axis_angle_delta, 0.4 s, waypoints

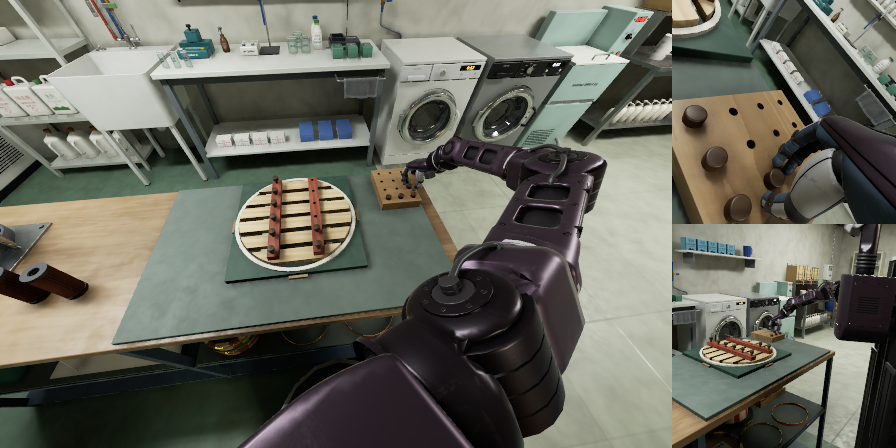R 404 -602 60, 0 0 -100, 99 -10 0, 25, tips 13 20 104, 20 58 105, 5 58 105, -8 34 55, -18 33 50. Base. Head -38 52. Camera 110 -51 570, 49 -38 -78, -62 -78 0

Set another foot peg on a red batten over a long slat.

position: 0.0 0.0 -0.1; rotation: -0.99 0.01 -0.17 0.1; gripper: 1.6; thumb: 0.0 0.4 0.0; index: 0.0 -0.5 0.0; middle: 0.0 -0.5 0.0; ring: 0.0 0.0 -0.1; little: 0.0 0.0 0.0
base: 0.0 0.0 0.0
